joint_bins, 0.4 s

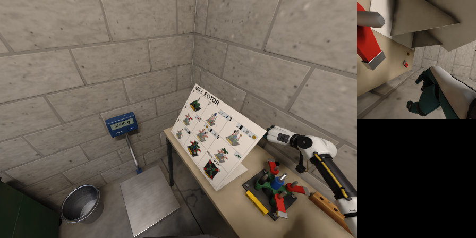R joints 9 53 88 80 -39 -97, 553 -504 157, 74 -35 -57, 43 90 0, 32, tips 16 14 124, 15 80 125, 6 43 74, -10 40 66, -21 39 60. Torso joints 434. Base. Camera 71 -6 696, 76 -3 -65, -4 -100 0

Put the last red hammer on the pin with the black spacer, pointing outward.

125 129 133 125 130 133 85 128 128 128 128 128 128 128 128 128 128 128 128 128 128 128 128 159 93 170
